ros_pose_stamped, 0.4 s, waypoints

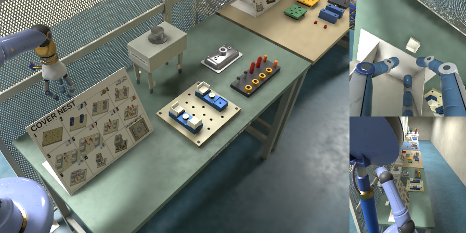R 489 266 191, -4 -15 -99, 100 0 -4, 37, tips 0 -27 147, 23 13 147, -23 13 147. Base. Camera 132 -688 1146, 46 45 -76, 70 -71 0
pose: {position: {x: 0.4886, y: 0.2655, z: 0.1910}, orientation: {x: 0.705, y: 0.705, z: -0.067, w: 0.041}}
gripper: {position: 0.0374}
thumb: {thumb_x: 0.0000, thumb_y: -0.0270, thumb_z: 0.1465}
index: {index_x: 0.0230, index_y: 0.0135, index_z: 0.1468}
middle: {middle_x: -0.0228, middle_y: 0.0132, middle_z: 0.1467}
base: {forward: 0.0000, left: 0.0000, turn_left: 0.000}

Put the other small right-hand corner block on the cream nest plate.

pose: {position: {x: 0.5224, y: 0.2527, z: 0.0988}, orientation: {x: 0.685, y: 0.722, z: -0.084, w: 0.035}}
gripper: {position: 0.0377}
thumb: {thumb_x: 0.0000, thumb_y: -0.0266, thumb_z: 0.1469}
index: {index_x: 0.0236, index_y: 0.0130, index_z: 0.1472}
middle: {middle_x: -0.0238, middle_y: 0.0137, middle_z: 0.1472}
base: {forward: 0.0001, left: 0.0002, turn_left: 0.000}
